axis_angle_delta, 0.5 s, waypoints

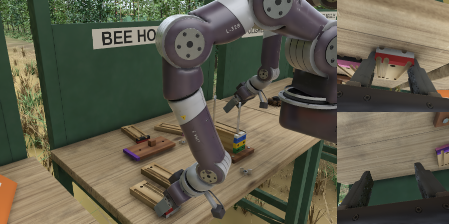R 507 -189 114, 64 1 -77, -1 100 0, 76. L 306 376 19, 61 3 -79, -4 100 0, 57. Base. Camera -160 808 514, 69 -64 -34, -68 -73 0

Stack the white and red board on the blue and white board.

right position: 0.0 0.0 0.0
left position: 4.6 -12.6 13.9; rotation: 0.03 0.01 -1.00 1.8; gripper: 4.7
base: 0.0 0.0 0.0
